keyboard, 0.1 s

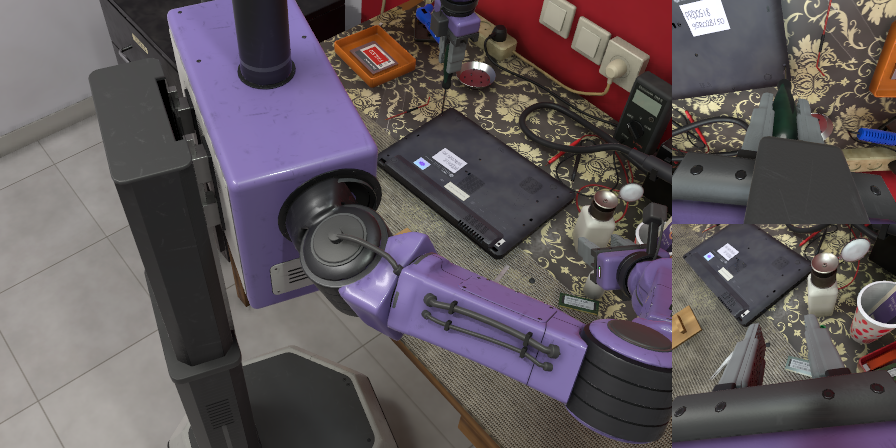R 405 919 696, -9 58 81, 99 0 11, 42. L 219 933 1166, 0 100 0, -37 0 93, 23. Base. Camera 1096, 0 78 63, 100 1 0

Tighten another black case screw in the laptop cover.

L> w1 q13 x23
